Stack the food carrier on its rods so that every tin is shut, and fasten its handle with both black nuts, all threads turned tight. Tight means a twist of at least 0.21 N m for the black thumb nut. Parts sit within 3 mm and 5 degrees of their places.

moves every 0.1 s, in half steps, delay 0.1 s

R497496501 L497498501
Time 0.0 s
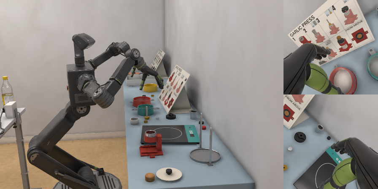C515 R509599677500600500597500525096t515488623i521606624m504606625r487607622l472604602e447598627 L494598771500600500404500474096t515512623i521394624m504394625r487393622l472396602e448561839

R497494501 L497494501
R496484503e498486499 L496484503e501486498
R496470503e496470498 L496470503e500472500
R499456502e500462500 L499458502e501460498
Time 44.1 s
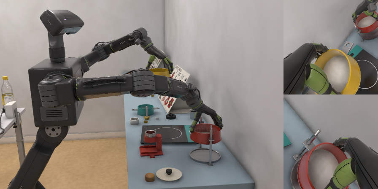C515 R568629579501600499593500537096t516475617i521614619m504616621r488612619l472606601e496555515 L520570651500600500404500528096t515518620i521389621m505388622r488391621l472395601e437548697

R497562496
R495562497500498500500
R495546497
R496530498
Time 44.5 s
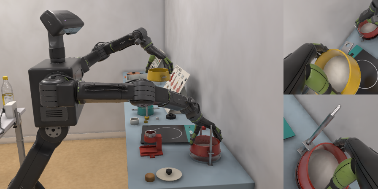C515 R568643579501600499592500538096t516475617i521614619m504616621r488612619l472606601e496565518 L520570651500600500404500528096t515518620i521389621m505388622r488391621l472395601e437549697

R496520498
R496516498t495521507i499483505m502487503r502491503
R496510498t497506503i500494502m501496501r501496501
Rt500499499i500501499m500501499r500501499l500501499
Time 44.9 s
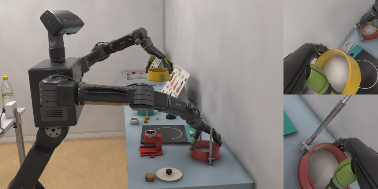C515 R568648579501600499592499538096t515474616i522614619m504616621r488613619l472606601e495570519 L520570651500600500404500528096t515518620i521389621m505388622r488391621l472395601e437549697

Rt500498498i500503497m500503497r500503498l500503498
Rt500497496i499505496m500505496r500505497l500504497
R497500496t501490490i499512490m500511490r500517486l498517485
Rt498490488i499514489m500511490r500513489
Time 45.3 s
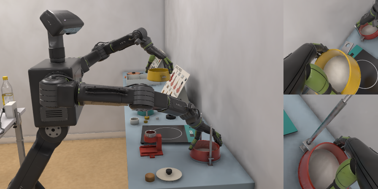C515 R568649579501600499592500538096t516470613i521619615m504621617r488618616l472608600e495570519 L520570651500600500404500528096t515518620i521389621m505388622r488391621l472395601e437549697

Rt499495493i500509493m500508492r500508493
Rt499499499r500503497l499505495
R496478498m500501499l499503496
R496452498i500499500
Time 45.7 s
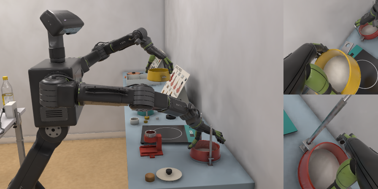C515 R568649579501600499592500538096t515463605i521630607m504630608r488630605l470623586e495570519 L520570651500600500404500528096t515518620i521389621m505388622r488391621l472395601e437549697

R496424498 L506500483t497475504
R496404498t500501500 L519508462500502500500
R497390496e502440487 L534516441501504498500
R497390496e496438489 L546520425501506498500
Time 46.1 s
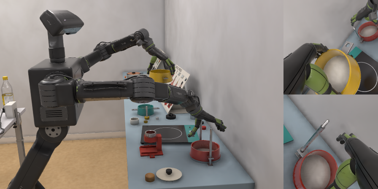C515 R568631579501600499592499538096t515463606i521629607m504630608r488631604l469625583e496561515 L523572646500600500404500529096t516518620i521389621m505388622r488391621l472395601e440548696

R494390490e496440487 L551524416500506500500
R487394480 L553528412500506500500
R478406458 L552524414499506497500
R465424436 L550524413499506497500
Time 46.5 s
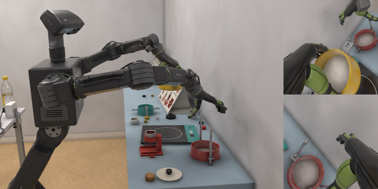C515 R567608576501600499592499538096t515464606i521629607m504630608r488631604l469625583e495547510 L535578628500600500406500533096t516518620i521389621m505388622r488391621l472395601e454547687

R457440416 L551524411
R455454406e468464408 L553526412501504498500
R454462403e462472410 L552526414501506498500
R453464405499498502500e459482412 L553526417499506497500
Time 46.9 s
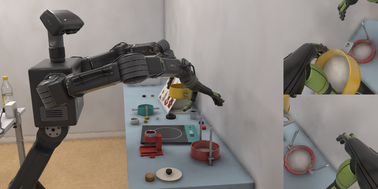C515 R557595555502600500592499538096t515464606i521629607m504630608r488631604l469625583e486536486 L548585607501600501407500537096t516518620i521389621m505388622r488391621l472395601e472548670

R453464407e453488414 L553524417499506497500
R454462408e449494419 L550524418499506497500
R453462405e444500420 L550526418499506497500
R453462405e441504426 L551526420501504498500
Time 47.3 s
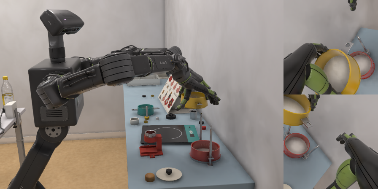C515 R548588538501600499592499539096t515464606i521629607m504630608r488631604l469625583e478534471 L559590591502600500409501541096t516518620i521389621m505388622r488391621l472395601e480550657

R453462407e438508431 L545522428501504498500
R453464407501498503500e436514435 L537518440499504497500
R453464407e434516440 L522510464
R453462410 L507500490
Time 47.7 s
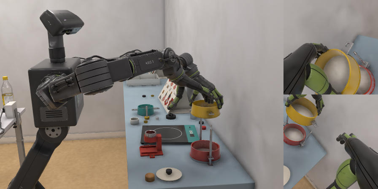C515 R537580515501600501592499540096t515464606i521629607m504630608r488631604l469625583e459536452 L569596575502600500410502544096t516518620i521389621m505388622r488391621l472395601e487554636

R457466420
R465470436
R478482458
R491492482
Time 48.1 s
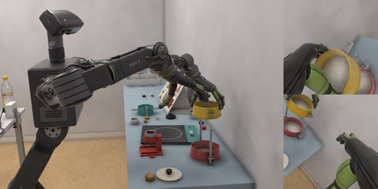C515 R530574501501600501592499540096t515464606i521629607m504630608r488631604l469625583e449541444 L569595575503600500410503544096t516518620i521389621m505388622r488391621l472395601e487554636

hold
hold
hold
hold
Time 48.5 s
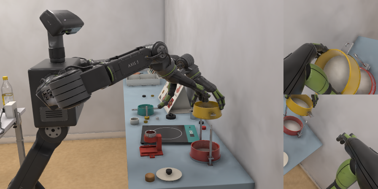C515 R530574500500600500592500540096t515464606i521629607m504630608r488631604l469625583e449541444 L569596575503600500410502544096t516518620i521389621m505388622r488391621l472395601e487554636

hold
R496498507 L496496504
L496496507
hold
hold
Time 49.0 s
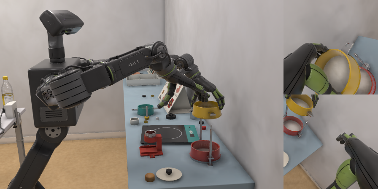C515 R530574501500600500592500540096t515464606i521629607m504630608r488631604l469625583e449541444 L569595576503600500410503544096t516518620i521389621m505388622r488391621l472395601e487554636

hold
L493510501
L490528502501498498500
L493540505
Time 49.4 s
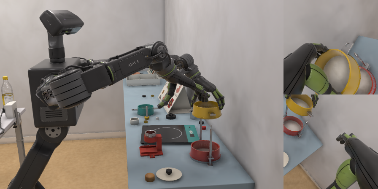C515 R530574500500600500592500540096t515464606i521629607m504630608r488631604l469625583e449541444 L569596576503600500410503544096t516518620i521389621m505388622r488391621l472395601e487554637

L496540504
L496538503
L497532501
L496526500
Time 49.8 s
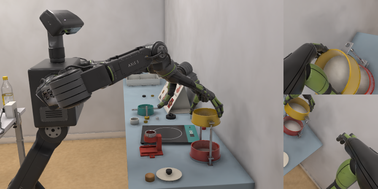C515 R530574501500600500592500540096t515464606i521629607m504630608r488631604l469625583e449541444 L568607576503600501410503543096t516518620i521389621m505388622r488391621l472395601e487560638

L495518502
L496508503
L496502503
hold
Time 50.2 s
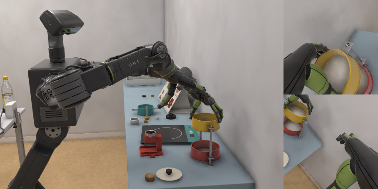C515 R530574500500600500592500540096t515464606i521629607m504630608r488631604l469625583e449541444 L568611576503600501410503543096t516518620i521389621m505388622r488391621l472395601e487561638

hold
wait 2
L498498504500502500500
L500502504
L501506503
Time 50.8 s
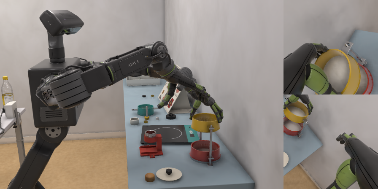C515 R530574500500600500592500540096t515464606i521629607m504630608r488631604l469625583e449541444 L568611576503600501410503543096t516518620i521389621m505388622r488391621l472395601e487561638

L499506502
L496502503
L496498503
hold
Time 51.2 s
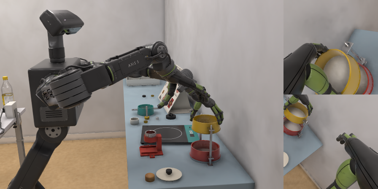C515 R530574500500600500592500540096t515464606i521629607m504630608r488631604l469625583e449541444 L569613576503600501410503544096t516518620i521389621m505388622r488391621l472395601e487563637

hold
hold
hold
L497496501
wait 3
L497514501
L497532501498500499500
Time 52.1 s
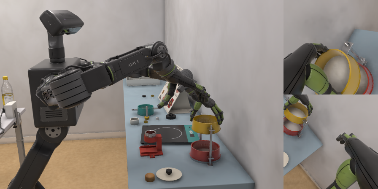C515 R530574501500600500592500540096t515464606i521629607m504630608r488631604l469625583e449541444 L569613576503600501410503544096t516518620i521389621m505388622r488391621l472395601e487563637

L495548502
L496556503
L495558502
L496550500
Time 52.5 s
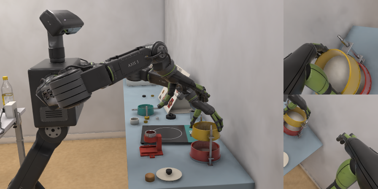C515 R530574501500600500592500540096t515464606i521629607m504630608r488631604l469625583e449541444 L569624576503600500410503544096t516518620i521389621m505388622r488391621l472395601e487568637

L496536500
L497524501
L497516501
L496514500t502480504i498521505m502509501r502507502
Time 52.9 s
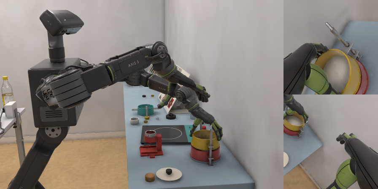C515 R530574501500600500592500540096t515464606i521629607m504630608r488631604l469625583e449541444 L569633576504600500410503544096t516518620i521389621m505388622r488391621l472395601e487573635

L496508500t498494502i499507503m501503501r501502501
L497502501t499501499i500499499m500499499r500499499l500499499
Lt499503498i500498498m500497498r500497498l500497498
Lt499504497i500496497m500495497r500496497l500494496
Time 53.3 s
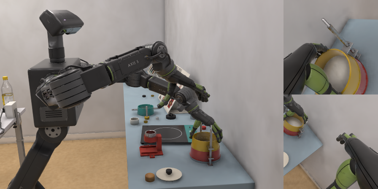C515 R529574501500600500592500540096t515464606i521629607m504630608r488631604l469625583e449541444 L569635576503600500410503543096t516519620i521387620m505387621r488390621l472395601e487574634

Lt500512491i500487490m500488491r500486490l500490492
L496498503t502511492i500489493m500491494r500490492l500490492
Lt499506495i500494496r500492494l499491492
Lt499501499r500496497
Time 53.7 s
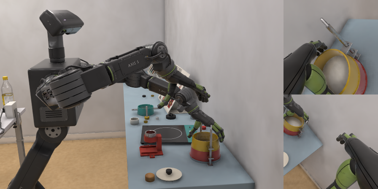C515 R530574500500600500592500540096t515464606i521629607m504630608r488631604l469625583e449541444 L569636576504600500410503544096t516530613i521377612m505376614r488379612l472384593e487574634

Lm499500500
hold
hold
L498468504
L498436504
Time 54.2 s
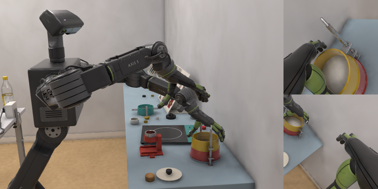C515 R530574500500600500592500540096t515464606i521629607m504630608r488631604l469625583e449541444 L569636576504600500410503544096t515531612i521376612m504375614r488375609l471379589e487574634

L498410504
L497396505t500495503i500504503m500504503r500504503l501503503
L492394516500498500500t500494504i500503502m500503501
L486404533500494500500t500497502i500503503m500503502
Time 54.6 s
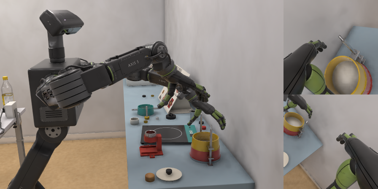C515 R530574501500600500592500540096t515464606i521629607m504630608r488631604l469625583e449541444 L569618576504600500410503543096t515530612i521377613m504376614r488376610l471380590e487565637

L474440561499482502500t500495502i500503501m500502500r500501501l500501501
L464476585499470502500t500487506i499508504m500505502
L460500598500468500500t500501499i500502501m500501500
L459510605500468500500t500496502i500504502m500502502
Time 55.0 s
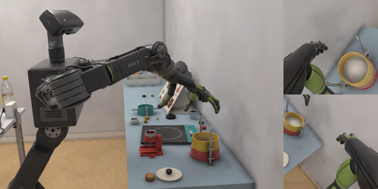C515 R530574501500600500592500540096t515464606i521629607m504630608r488631604l469625583e449541444 L563605591504600500404503528096t515519618i521384617m504382616r488379613l472383592e482556655

L457516604499468502500t500507496i500496498m500498500
L459514600501468503500e462494564
L458514602501468503500
L458514602500470500500t500502499
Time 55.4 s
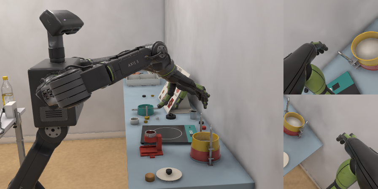C515 R530574501500600500592500540096t515464606i521629607m504630608r488631604l469625583e449541444 L554609613503600501400503504096t515525615i521381615m504380617r488379613l472383592e473555671

L457516604500470500500
L457514604501468503500
L458514602501468503500
L459514600499470502500
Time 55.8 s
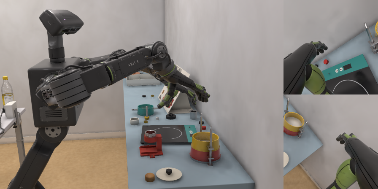C515 R529574501500600500592500540096t515464606i521629607m504630608r488631604l469625583e449541444 L546612636502600501402502480096t515526615i521380615m504380617r488379613l472383592e461557684

L458514602499470502500
L458514602500468500500
L458514602502468501500
L458516602501468503500e447500530
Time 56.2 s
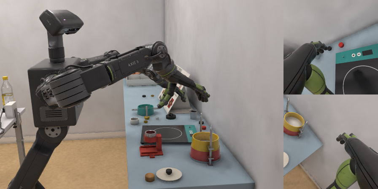C515 R530574501500600500592500540096t515464606i521629607m504630608r488631604l469625583e449541444 L537616659502600501410502457096t515526615i521380615m504380617r488379613l472383592e449559692

L459516600499470502500
L459514600500470500500
L456514601502468501500
L458514602502468501500
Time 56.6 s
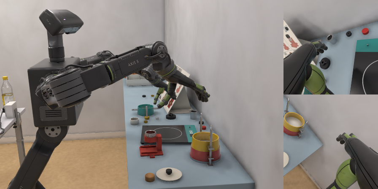C515 R530574501500600500592500540096t515464606i521629607m504630608r488631604l469625583e449541444 L529619678501600500420501440096t515526615i521380615m504380617r488379613l472383592e440560697

L458514602500468500500
L459514600500468500500
L459514600500468500500
L459512600500470500500
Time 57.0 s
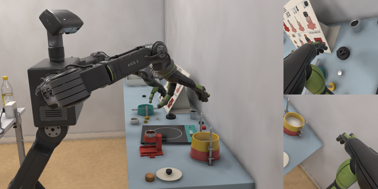C515 R529574501500600500592500540096t515464606i521629607m504630608r488631604l469625583e449541444 L520623700500600500437500422096t515526615i521380615m504380617r488379613l472383592e430561700

L456512601500468500500
L456514601502468501500
L458514598502470501500
L459514596500470500500
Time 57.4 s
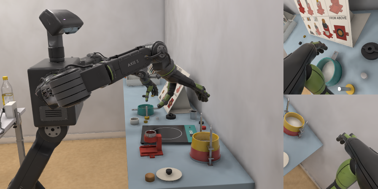C515 R529574501500600500592500540096t515464606i521629607m504630608r488631604l469625583e449541444 L511627726500600500460500408096t515526615i521380615m504380617r488379613l472383592e424563701

L465510583500474500500
L472508564502480501500
L484502532503488499500
L494498508
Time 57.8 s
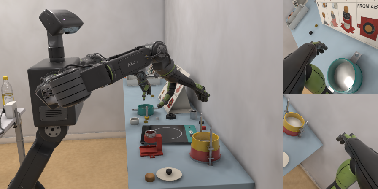C515 R530574501500600500592500540096t515464606i521629607m504630608r488631604l469625583e449541445 L504630741500600499476499403096t515526615i521380615m504380617r488379613l472383592e425563701

hold
hold
hold
hold
L499496497
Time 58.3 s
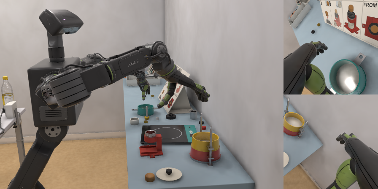C515 R530574501500600500592500540096t515464606i521629607m504630608r488631604l469625583e449541445 L504630743500600500478500402096t515526615i521380615m504380617r488379613l472383592e425564701

L500496496
hold
hold
hold
L498518495
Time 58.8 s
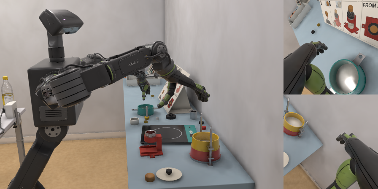C515 R530574501500600500592500540096t515464606i521629607m504630608r488631604l469625583e449541445 L504630742500600500478500402096t515526615i521380615m504380617r488379613l472383592e425564701

Re502502501 L500538491e517502497
L502548492499498502500
L504546493
L498548495
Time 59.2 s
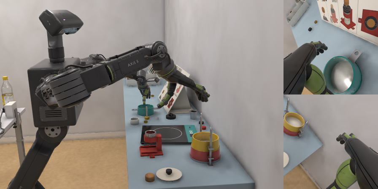C515 R530574501500600500592500540096t515464606i521629607m504630608r488631604l469625583e449541445 L505639741500600499479499402096t515526615i521380615m504380617r488379613l472383592e428564701

L497544496
L496536498
L497528496t500498502i500505504m500504503r500505503l500504504
L497516496t500495503i500509506
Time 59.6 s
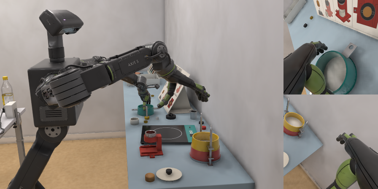C515 R530574501500600500592500540096t515464606i521629607m504630608r488631604l469625583e449541445 L505648741499600499479499402096t515526615i521380615m504380617r488379613l472383592e431567700

L498506499i500505504m500505504r500504503l500505504
Lt500497502i500505503m500505503r500503503l500505504
Li500500499m500505503r500504503l500504503
Lt500498501i500500499m500505503r500505503l500505503
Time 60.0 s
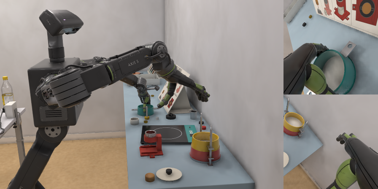C515 R530574501500600500592500540096t515464606i521629607m504630608r488631604l469625583e449541445 L505650741500600500479500402096t515521618i521387620m504387621r488385617l471389598e432568699

Lt500497502m500505503r500506503l500504503
Lt500497502i500498499m500505503r500505503l500504503
Lt500495503m500500499r500505502l500504503
Lt500494503r500505501l501504503
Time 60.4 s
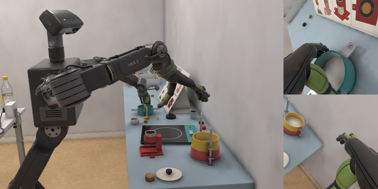C515 R530574501500600500592500540096t515464606i521629607m504630608r488631604l469625583e449541445 L505650741500600500479500402096t515517621i521386619m504391624r488392621l471395602e432568699

Li500499500r500505500l501503502
Lt500493502i500502501m500504502r500499500l500498499
hold
Lt500493501i500504501m500505502r500501501l500499499
Li500503501m500505501r500501500
